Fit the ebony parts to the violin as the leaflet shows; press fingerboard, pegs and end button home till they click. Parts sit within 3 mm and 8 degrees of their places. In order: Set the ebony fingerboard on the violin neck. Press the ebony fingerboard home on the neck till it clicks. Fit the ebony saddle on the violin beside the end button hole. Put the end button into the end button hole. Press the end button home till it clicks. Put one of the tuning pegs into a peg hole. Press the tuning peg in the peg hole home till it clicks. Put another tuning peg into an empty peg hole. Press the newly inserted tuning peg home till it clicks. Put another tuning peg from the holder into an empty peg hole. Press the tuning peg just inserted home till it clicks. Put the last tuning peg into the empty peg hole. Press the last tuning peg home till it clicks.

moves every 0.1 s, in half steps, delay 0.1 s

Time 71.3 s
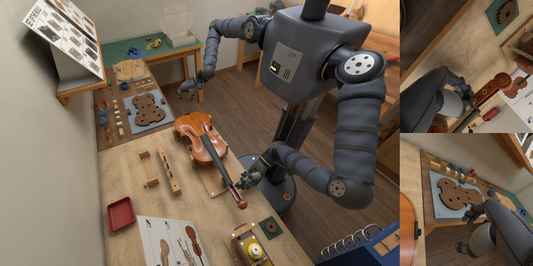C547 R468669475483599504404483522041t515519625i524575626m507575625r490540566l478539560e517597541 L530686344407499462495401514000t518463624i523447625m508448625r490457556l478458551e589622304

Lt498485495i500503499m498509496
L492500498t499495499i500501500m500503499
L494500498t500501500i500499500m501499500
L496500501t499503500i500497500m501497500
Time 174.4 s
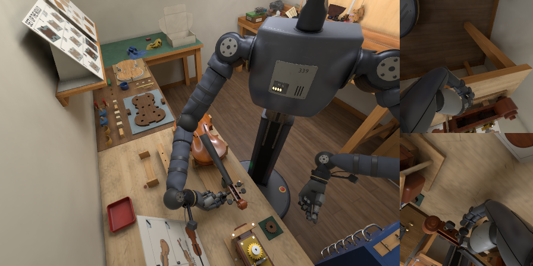C547 R511686331591509540493600493018t515530624i524564625m506563626r490541564l478540557e477639392 L592685308452500412500400500000t515458624i523450626m506450625r490458560l478460555e668620317

R492500496l500500502
R488500494r500499501
R485500493r500499501
R485500493503500500500l501499501
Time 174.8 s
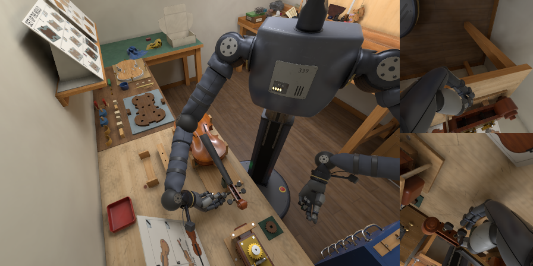C547 R509686330591509540493600493018t515530624i524564625m506563626r490541565l478540559e477638391 L592685308452500412500400500000t515458624i523450626m506450625r490458560l478460555e668620317

R486500495504500502500
R489498495504500502500
R493498498504500502500
hold
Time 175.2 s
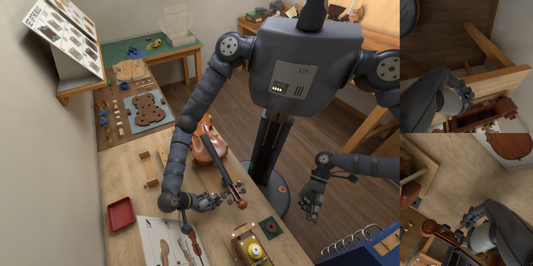C547 R507685329591509540493600496018t515530624i524564625m506563626r490540566l479539560e476636388 L591685308452500412500400500000t515458624i523450626m506450625r490458560l478460555e668620317

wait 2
Rt500505500i500495500m500494500
R502500499
R503500500t500505500i500494500m500494500
R503500500t500505500i500494500m500494500
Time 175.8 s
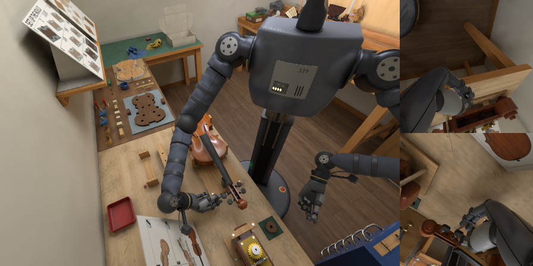C547 R507685329591509540492600496011t515534625i524560626m507559626r490540566l479539560e477636388 L591685308452500412500400500000t515458624i523450626m506450625r490458560l478460555e668620317

Rt500505500i500494500m500494500
R503500500t500505500i500494500m500494500
R504500502t500505500i500495500
R504500502t500503499i499497499m500497499
